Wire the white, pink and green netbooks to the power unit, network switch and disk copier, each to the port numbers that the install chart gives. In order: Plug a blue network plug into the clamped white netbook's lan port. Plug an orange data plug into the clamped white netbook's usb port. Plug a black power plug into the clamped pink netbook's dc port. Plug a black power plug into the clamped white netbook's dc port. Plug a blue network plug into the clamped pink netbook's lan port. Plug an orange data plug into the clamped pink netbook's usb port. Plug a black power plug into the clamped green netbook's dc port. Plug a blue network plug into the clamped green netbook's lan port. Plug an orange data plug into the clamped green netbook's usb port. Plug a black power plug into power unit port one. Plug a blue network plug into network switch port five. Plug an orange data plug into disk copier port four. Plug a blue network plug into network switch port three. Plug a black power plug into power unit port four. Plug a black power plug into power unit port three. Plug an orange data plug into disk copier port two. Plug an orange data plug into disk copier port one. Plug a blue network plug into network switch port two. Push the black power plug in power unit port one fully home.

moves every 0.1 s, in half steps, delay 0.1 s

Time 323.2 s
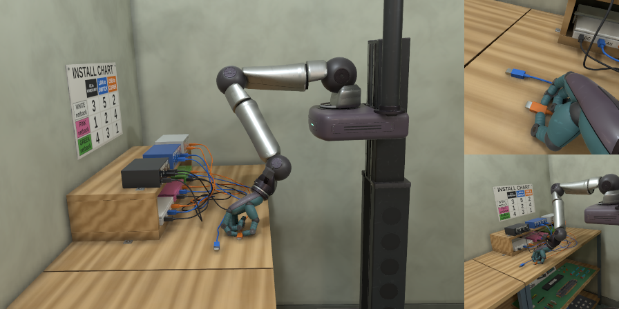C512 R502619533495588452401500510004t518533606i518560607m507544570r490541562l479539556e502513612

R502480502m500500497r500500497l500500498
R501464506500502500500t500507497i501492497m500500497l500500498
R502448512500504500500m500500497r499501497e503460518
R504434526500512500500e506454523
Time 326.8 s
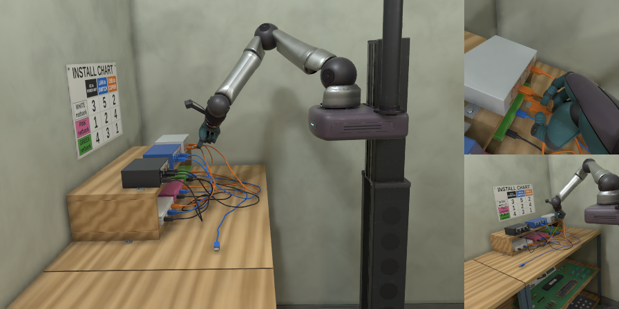C512 R467578656461591510507492599004t519533606i519559608m507545563r490543555l478542551e538477668

R492512501t500507497
hold
hold
hold
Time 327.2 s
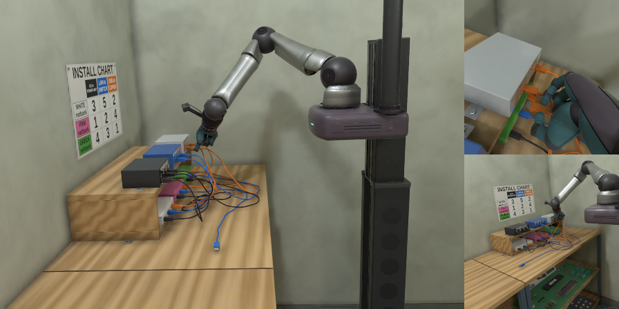C512 R465581656461592510507492599004t519533606i519559608m507545563r490543555l478542551e536480667

hold
hold
R502498498
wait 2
R497498496500496500500
R491498497500494500500
R488498498500492500500
R486498500
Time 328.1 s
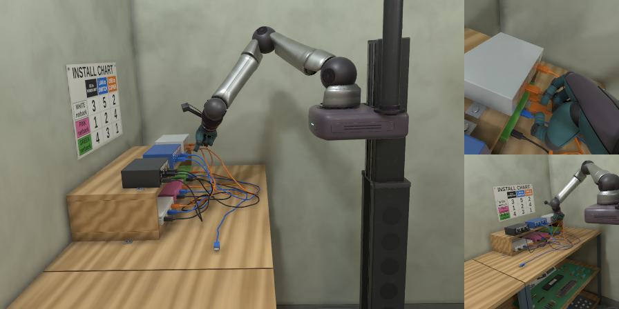C512 R464580656461592510505492600004t519533606i519559608m507545563r490543555l478542551e536480667

R488498500498496500500
R490498500
R492498499
R492498501
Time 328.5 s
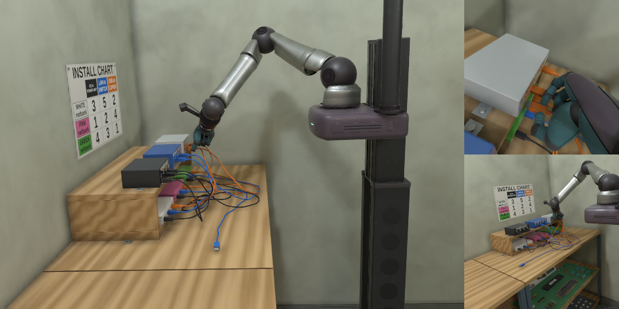C512 R462580656461592508503493600004t519533606i519559608m507545563r490543555l478542551e536480667

R492498501
R492500501
R494500499t500508496i501491495
Rt501510495i501489494
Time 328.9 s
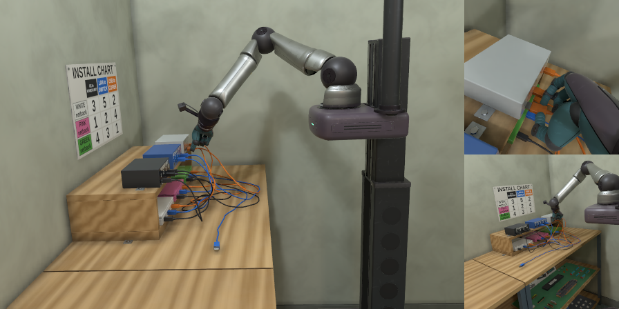C512 R461580656461592508503493600004t517533606i519560608m507545563r490543555l478542551e535480667

Rt502511495i502488493
Rt503513494i503486492
Rt503515493i503485491
Rt503516492i503483490
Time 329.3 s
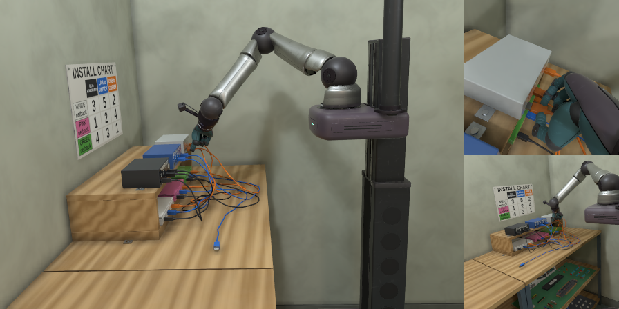C512 R461580656461592508503493600004t517533606i519560608m507545563r490543555l478542551e535480667

R500498498
R506498497i502483489
R512498496
R516498496
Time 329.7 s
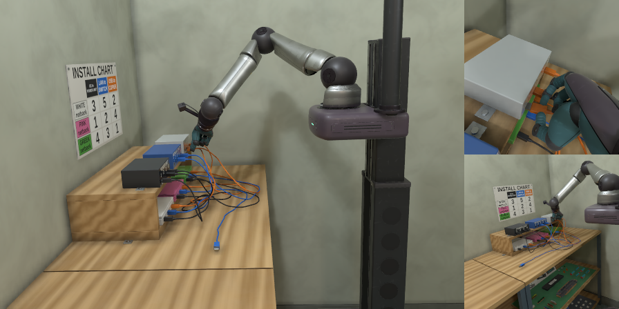C512 R461580656461592508503493600004t517533607i518560608m507545563r490543555l478542551e535480667

R518498497t503512493i503487492
Rt502508496i502491495m500500499
Rt501507496i501492495
hold
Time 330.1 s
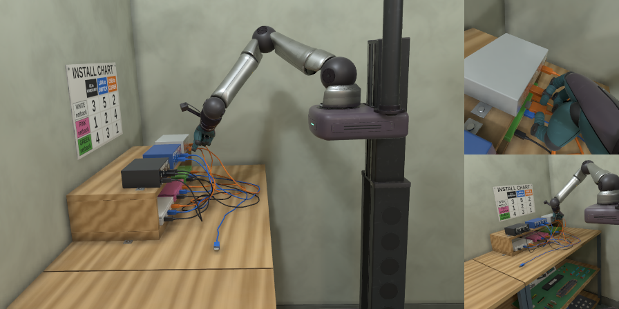C512 R463580656461592508503493600004t519533607i519559608m507545562r490543555l478542551e536479667

Ri501492496
hold
R502500500
R500502502502498500500
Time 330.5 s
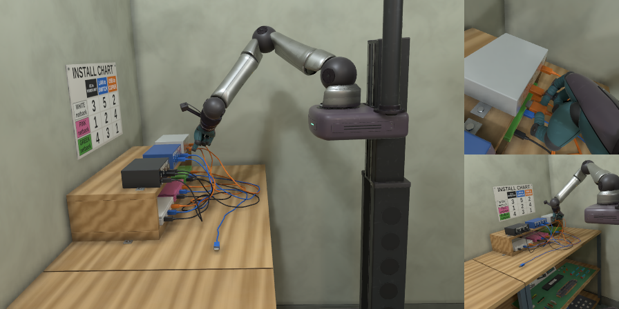C512 R463580656461592508503493600004t519533607i518559608m507545562r490543555l478542551e536479667

R499504506502496500500
R495504507502494500500
R493502505
R492500501
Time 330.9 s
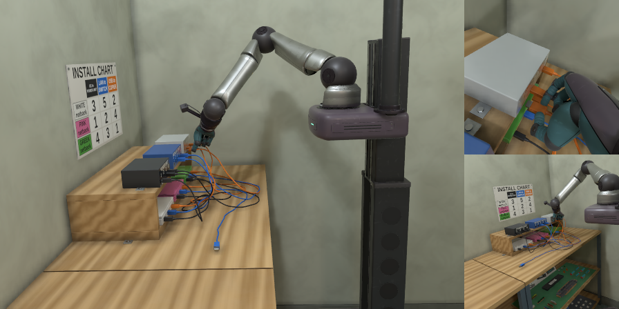C512 R462581656461592508501492600004t519533607i518559608m507545562r490543555l478542551e536480667

R492498499
R490498500t500509496i502491495m500500501
R490500500502500500500t500511495i502489494
R492500499510500498500t500509496i502490495
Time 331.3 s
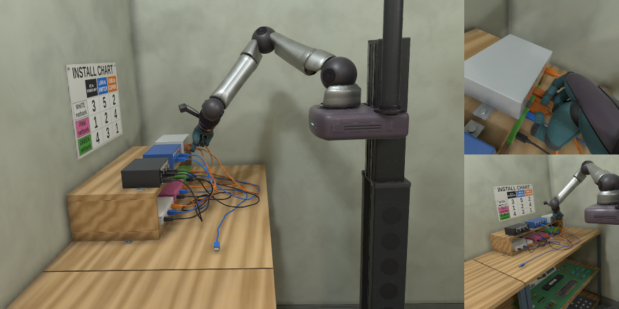C512 R461581657461592508501492600004t518533607i518559608m507545562r490543555l478542551e536480667

R494500499518498499500t501511495i502489494e473512480
R494500499510498500500t502513494i503487493
R496500501492500501500t502514493i503486492
R496498501474502502500t503516491i503484490
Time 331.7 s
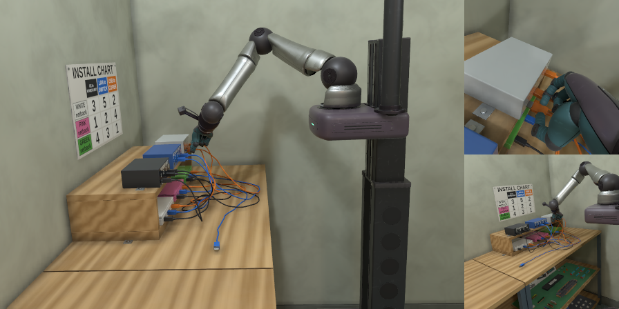C512 R461581657461591514500485599004t517533606i521559608m507545563r490543555l478542551e533481665

R500500502468502503500i500484489
R502500502484500500500t504517491
R500500500506500499500t504517491i504484490
R500500498516500498500
